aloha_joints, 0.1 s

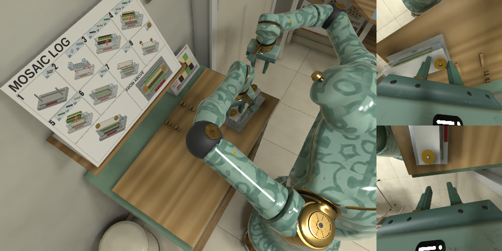R joints 100 61 -72 122 -131 130 99, 445 -270 142, 1 0 -100, 100 9 1, 37. L joints 126 0 -106 95 -95 88 -157, 441 -59 111, 1 1 -100, 64 77 1, 39. Torso joints 208. Base. Camera 248 451 972, 32 -38 -87, -84 -54 -7
[2.198, 0.007, -1.858, 1.650, -1.657, 1.533, -2.749, 0.36, 1.748, 1.064, -1.256, 2.130, -2.292, 2.265, 1.730, 0.34, 0.208, 0.000, 0.000, 0.000]

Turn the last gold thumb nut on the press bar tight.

[2.194, 0.010, -1.856, 1.647, -1.657, 1.538, -2.629, 0.36, 1.747, 1.064, -1.256, 2.131, -2.292, 2.265, 1.730, 0.34, 0.208, 0.000, 0.000, 0.000]
